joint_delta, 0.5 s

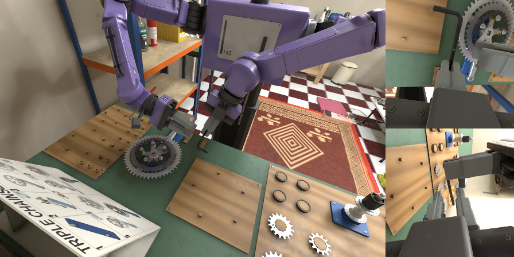R joints 113 41 35 104 42 -48 144, 467 -61 188, -4 94 -32, -16 32 94, 22. L joints 120 25 55 117 -69 -47 100, 430 -18 178, 16 -31 -94, 4 -95 32, 5. Torso joints 818. Base. Camera 840 99 546, -70 -28 -65, -43 90 8

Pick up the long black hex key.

R446469550490504550466500 L502500501501501499501496 T499 B500500500
